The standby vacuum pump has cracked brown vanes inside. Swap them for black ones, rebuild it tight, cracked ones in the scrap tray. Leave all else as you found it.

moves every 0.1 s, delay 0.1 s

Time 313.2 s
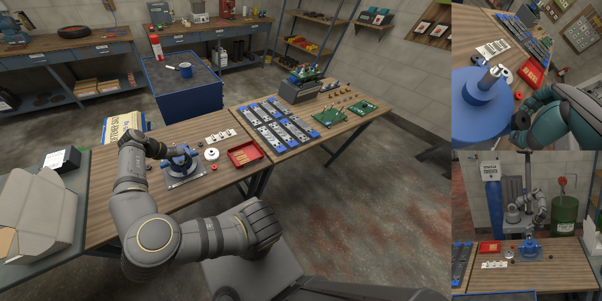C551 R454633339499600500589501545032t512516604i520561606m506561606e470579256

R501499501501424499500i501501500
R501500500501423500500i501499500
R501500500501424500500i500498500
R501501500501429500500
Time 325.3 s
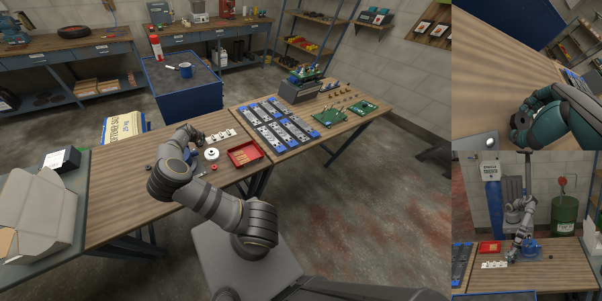C551 R466660390500600500537500593028t513518604i520560605m505558605e469583293

Ri500496500m500501500
Rt500503499i500501500m500498499
Rt501510498i499499499m500494498
R500496501t501511498i499498499
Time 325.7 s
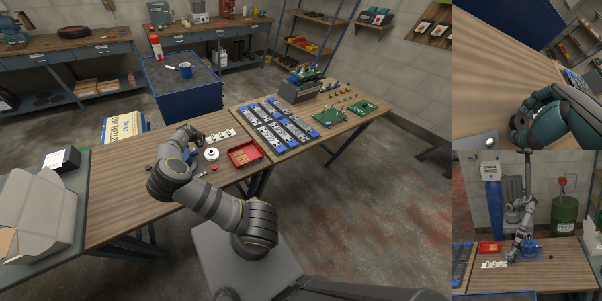C551 R466660390500600500537500593027t513517604i520556605m505557605e469583293

R500490501t501508499
R501484501t500509499i500496500
R501483500t500510498i499495499m500494498
R501486500t500511498
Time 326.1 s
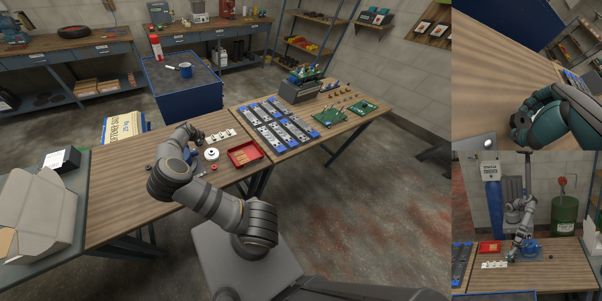C551 R466658390500600500537500593025t513520604i520557605m505556605e469582292

Rt500512497i499494498m500493498
hold
Rt501513497
R501499501m499493498
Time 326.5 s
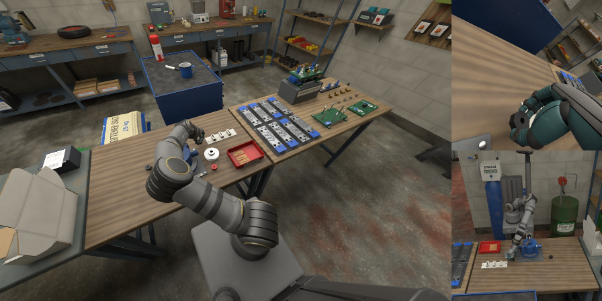C551 R466654390500600500537500593024t513520604i520556605m506556605e469580292

hold
R501498501
R501491500
R501482500
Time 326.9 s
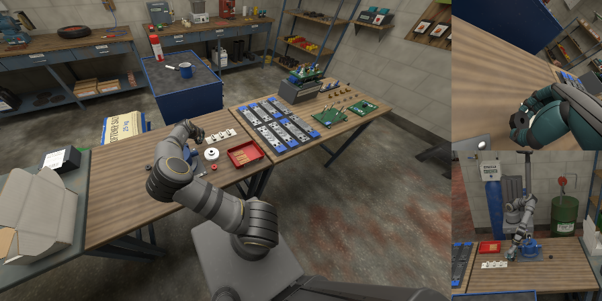C551 R466654390500600500537500593023t513520604i520556605m505555605e470580292

R501471500
R500464500
R500465501
R500472500
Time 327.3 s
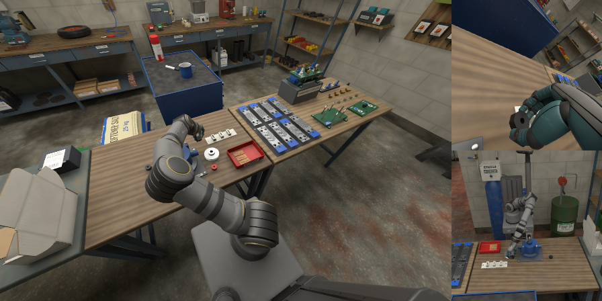C551 R466646390500600500537500593023t513520604i520556605m505555605e471577290

R501482501
hold
hold
hold
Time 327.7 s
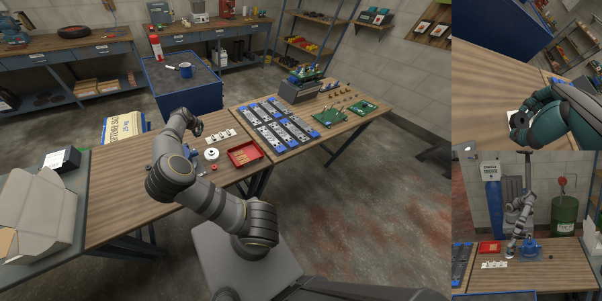C551 R466639390500600500537500593023t513520604i520556605m505555605e472575289

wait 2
R499497499500499500500t500513497
R496491497500496500500
R491482493500492500500
R485471489500486500500
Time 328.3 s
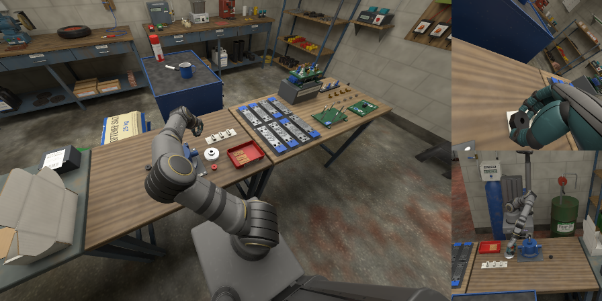C551 R466638390500600500536500593023t513520604i520556605m505555605e473574289

R480459483500481500500e514477480
R476447477500475500500e519473475
R475437470500470500500e526468471
R476429463500466500500e535465470
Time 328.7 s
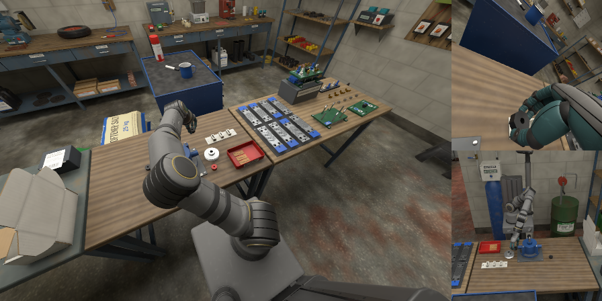C551 R461629386500600500521500598023t513520604i520556605m505555605e477567283

R480424457499462500500t500515496i499494499m500492497e544463471
R486421454499460500500t500516496i499493499e551465475
R493420453499458500500e556468482
R501419455499455500500e561472492
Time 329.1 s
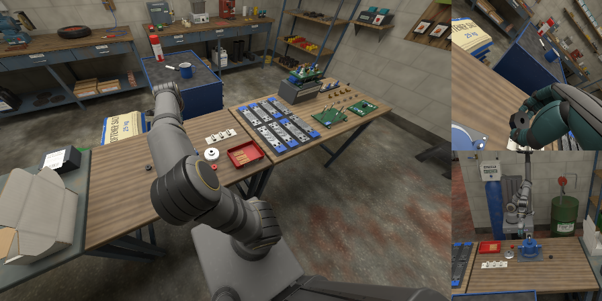C551 R452603372500600500477500597023t512520604i520556605m505555605e489556274

R510422461499453500500e564477506
R518433473499455500500e565482522
R522450486499460500500e559489533
R523468499499465500500e547496538
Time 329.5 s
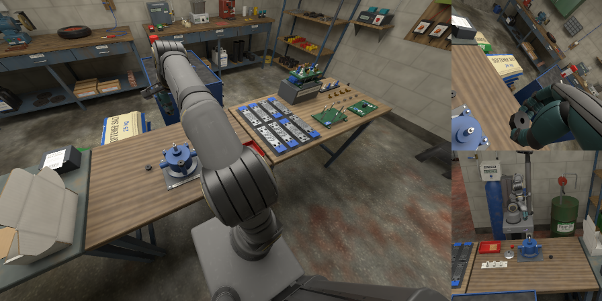C551 R453577358500600501433500574023t512520604i520556605m505555605e509547273

R522485508499467500500e534502540
R518501515499467499500e522506542
R514517522500466499500e512510544
R508532525500464500500e504513546
